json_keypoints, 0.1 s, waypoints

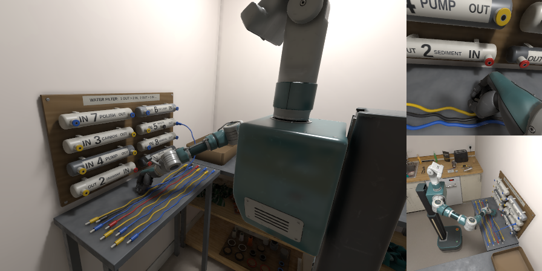R 651 -16 13, 8 50 -86, 98 -18 -1, 0, tips 16 36 123, 16 58 124, 6 43 72, -10 40 64, -21 39 58. Base. Camera -34 412 505, 58 -77 -27, -79 -61 5
{"arm": {"points": [640.7, -75.4, 117.2, 640.7, -14.1, 13.5, 660.4, -17.7, 13.3], "thumb": [15.8, 35.8, 123.0], "index": [16.2, 57.9, 124.2], "middle": [6.2, 43.4, 72.2], "ring": [-9.6, 40.0, 64.4], "little": [-21.2, 38.8, 58.4]}, "base": [0.0, 0.0, 0.000]}

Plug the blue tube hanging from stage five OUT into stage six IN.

{"arm": {"points": [640.4, -76.4, 118.6, 633.8, -13.9, 15.0, 666.3, -19.9, 14.7], "thumb": [14.4, 26.3, 124.3], "index": [14.6, 66.3, 125.5], "middle": [5.7, 43.5, 73.6], "ring": [-9.6, 40.2, 65.6], "little": [-21.1, 38.9, 59.6]}, "base": [-0.1, 0.0, 0.000]}
